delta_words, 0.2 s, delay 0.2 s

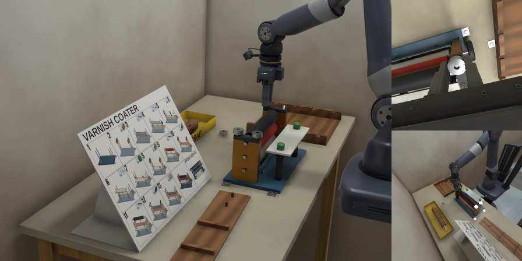R 238 543 1646, -1 100 0, 40 0 92, 27. Base. Camera 705, 1 37 93, 100 -2 0

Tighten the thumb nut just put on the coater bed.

R up 1 cw 3 open 13 B500500500
